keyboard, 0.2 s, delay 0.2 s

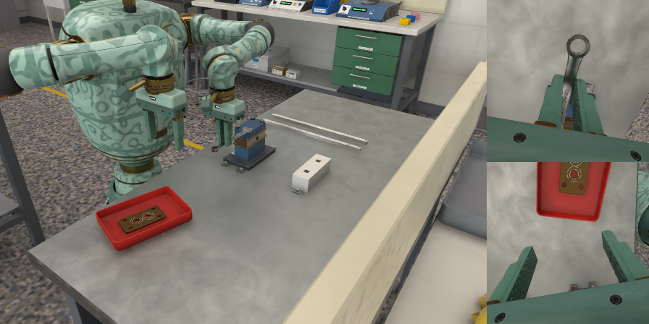R -181 419 806, 0 100 0, -83 -1 56, 74. L -51 502 954, 3 100 -2, -79 3 61, 12. Base. Camera 629, 0 51 86, 100 0 0

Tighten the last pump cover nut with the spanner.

L> a1 w1 e1 x12
